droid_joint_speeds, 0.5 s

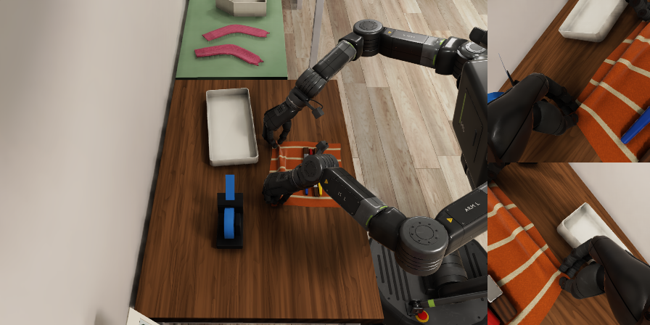R joints 92 36 -87 90 61 -59 40, 622 -112 15, 1 0 -100, 93 36 1, 4, tips 15 36 124, 24 57 126, 6 54 126, -10 40 66, -22 39 60. L joints 96 37 -93 92 62 -56 44, 617 120 15, 0 -1 -100, -94 33 -1, 3, tips 15 -37 125, 24 -55 126, 6 -55 126, -10 -40 66, -21 -39 59. Torso joints 182. Base. Camera 664 954 1078, 4 -68 -74, -100 -5 -1

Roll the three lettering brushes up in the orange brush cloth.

[-0.02, 0.12, 0.01, 0.31, -0.35, 0.02, 0.26, 1.00, 0.000, 0.014, 0.001, 0.000, -0.013, -0.001, 0.000, -0.011, 0.000, 0.000, 0.000, 0.000, 0.000, 0.000, 0.000, 0.00, 0.11, 0.01, 0.30, -0.39, -0.01, 0.29, 1.00, 0.000, -0.012, -0.001, 0.001, 0.009, -0.001, 0.000, -0.004, 0.001, 0.000, 0.000, 0.000, 0.000, 0.000, 0.000, 0.000, 0.000, 0.000, 0.000]
